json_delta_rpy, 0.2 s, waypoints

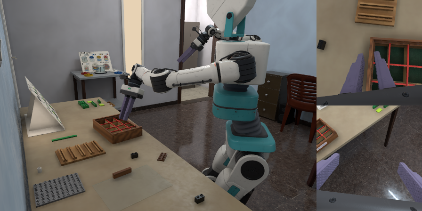R 351 -399 379, 68 3 -73, -7 -99 -11, 128. L 580 88 132, 21 40 -89, 88 -47 0, 22. Base. Camera 164 1136 553, 21 -93 -30, -98 -22 1

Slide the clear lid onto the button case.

{"right": {"position": {"x": 1.3, "y": -1.0, "z": -1.2}, "rotation": {"roll": 0.1, "pitch": 0.1, "yaw": 0.0}}, "left": {"position": {"x": 1.3, "y": -1.3, "z": -1.1}, "rotation": {"roll": 0.1, "pitch": 0.1, "yaw": 0.0}}, "base": {"forward": -10.3, "left": 0.2, "turn_left": 1.1}}
